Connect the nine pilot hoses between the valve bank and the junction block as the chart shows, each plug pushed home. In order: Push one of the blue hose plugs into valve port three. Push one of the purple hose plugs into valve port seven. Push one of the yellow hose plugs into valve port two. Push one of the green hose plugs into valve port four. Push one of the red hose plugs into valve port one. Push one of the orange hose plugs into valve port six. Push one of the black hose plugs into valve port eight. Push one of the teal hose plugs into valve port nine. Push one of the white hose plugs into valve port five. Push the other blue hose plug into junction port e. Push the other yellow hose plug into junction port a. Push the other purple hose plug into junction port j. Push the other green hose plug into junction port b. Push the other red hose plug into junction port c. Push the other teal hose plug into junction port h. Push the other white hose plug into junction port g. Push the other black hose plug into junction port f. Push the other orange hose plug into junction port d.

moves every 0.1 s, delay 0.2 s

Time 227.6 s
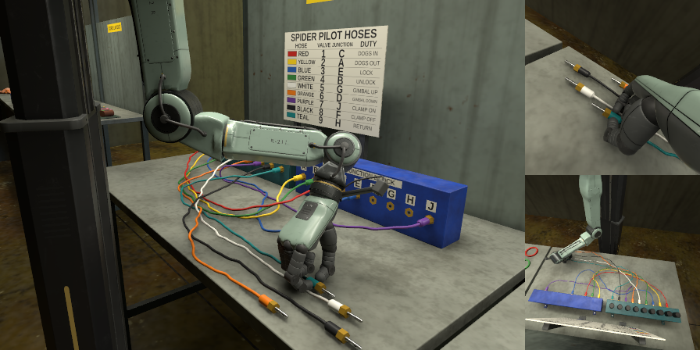C517 R522602412512599492421504439000t523545627i524577629m508552586r486549577e454528450

R500498501t500503499m500501498r500501498
R500495500i501496499m500501497r500501498
R500490500t501505498i501495498r500500498
R500482500m500500497r500500497
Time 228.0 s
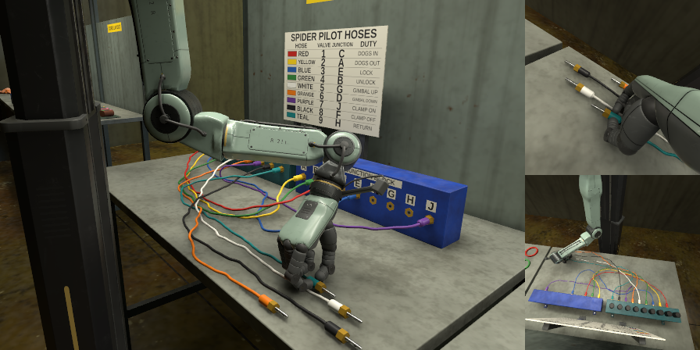C517 R522601412512599492421505439000t522545628i524576630m508553583r486550574e454528450

R500478500t501506497i501494498m500500497r500501497
R500485500t501507497i501493498m500500497
Ri501493497r500501498
R500500500500500500500t501509496i501492496m500501498r500501498
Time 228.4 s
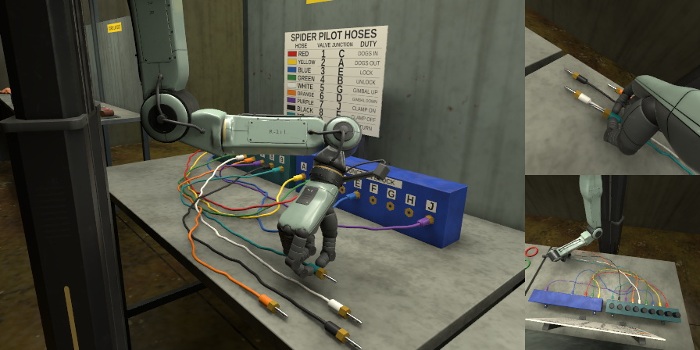C517 R522594412512599492421505439000t522545628i524576630m508553580r486551571e452528450

Rm500501498r500501498
R500499500i501492497m500501498r500500498
R501489500500497499500
R502477501500492498500m500500499r500500499
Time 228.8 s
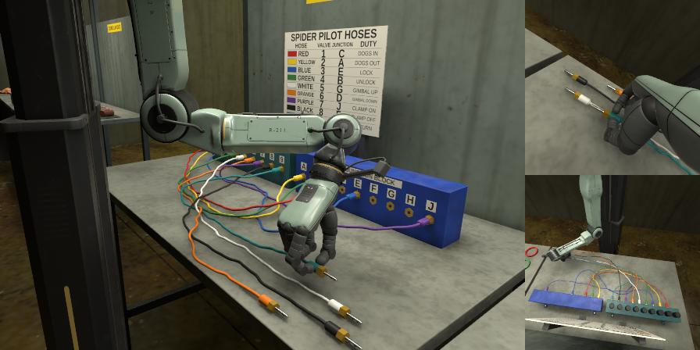C517 R522594412512599492421505439001t522545628i524575630m508554577r486552568e452528450

R506476506501487498500
R511482510502484498500
R515489513502482499500
R517495515502482499500
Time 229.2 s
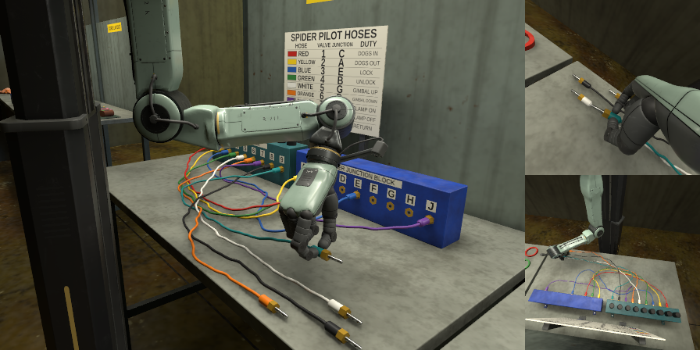C517 R525585414517599496433508426000t522545628i524576630m508554576r486551567e448528450

R517498517502482499500
R517499517502481499500
R517498516502481499500
R517498516502482499500
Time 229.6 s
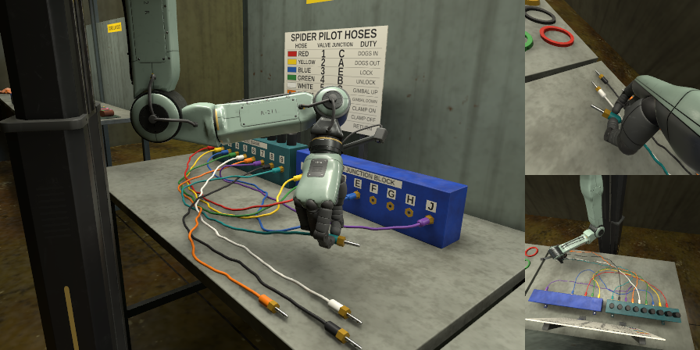C517 R533583422517598504456511411000t522545628i524575630m508554576r486551567e447528450

R518498517501482499500
R518498517501482499500
R517498517500482499500
R517498516500481499500
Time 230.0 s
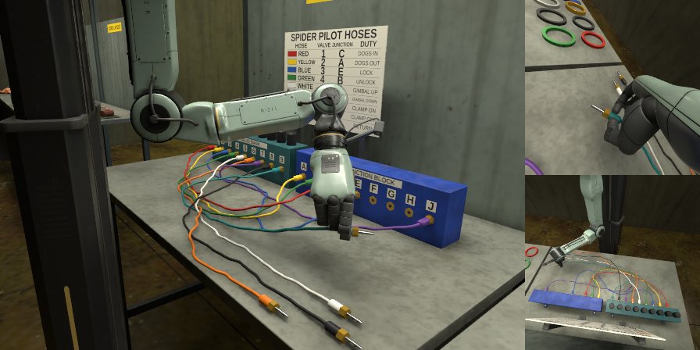C517 R541582429516598510483513402000t522545628i524575630m508554576r486551567e447528450

R518498516500481499500
R518498517500482498500
R518498518499482498500
R518498518498482498500
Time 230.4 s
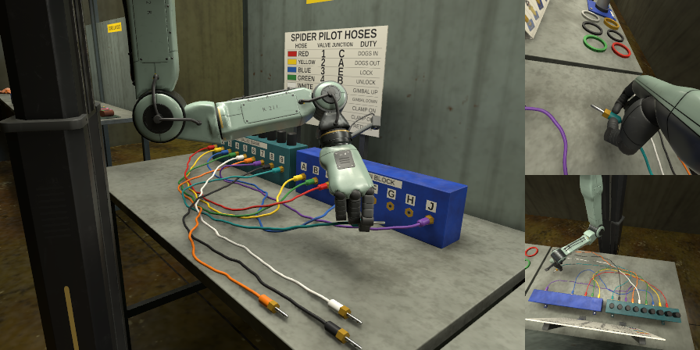C517 R550581438514598514514512402000t522545628i524575630m508554576r486551567e448528450

R518498517498482498500
R518498517498482498500
R518503517498482498500
R519511517498482498500
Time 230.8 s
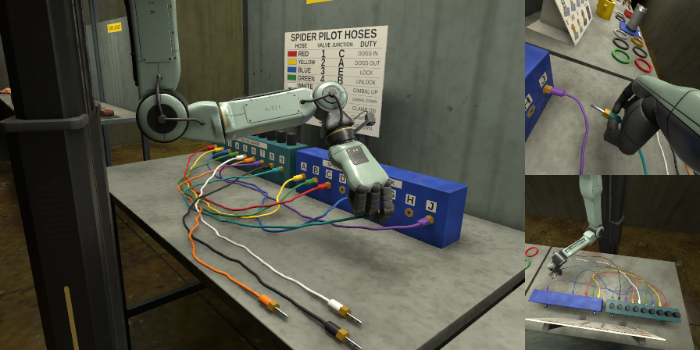C517 R557581444512598513538508408000t522545628i524575630m508554576r486551567e450528450

R516517515499485499500
R512520511500489499500
R506515505500494499500
R502506501
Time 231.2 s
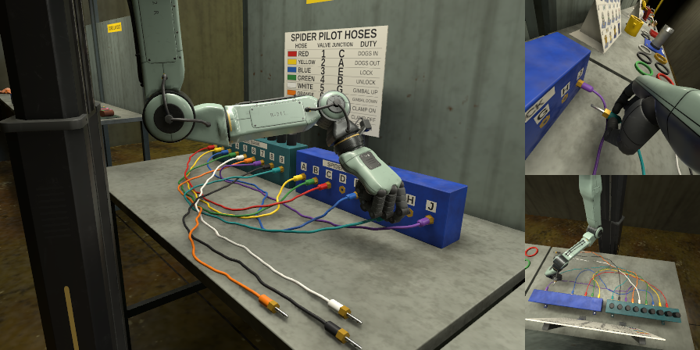C517 R564587451510599514558505419000t522545628i524575630m508554576r486551567e452528451

hold
hold
R504500503
R509501507501500499500
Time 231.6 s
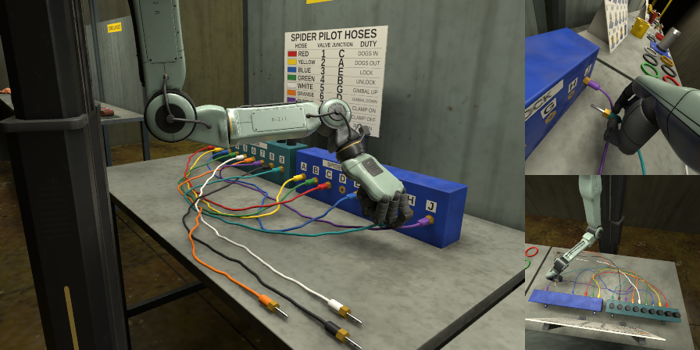C517 R564589451510599514559505420000t522545628i524575630m508554576r486551567e452528451

R513502510
R513502510
R512500509
R509500508
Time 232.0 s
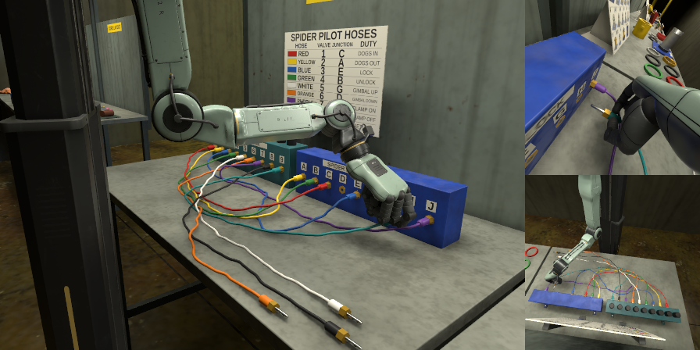C517 R570590455511598514559505420000t522545628i524575630m508554576r486551567e457527452

R509499507
R507500505
R506500504
R505499504
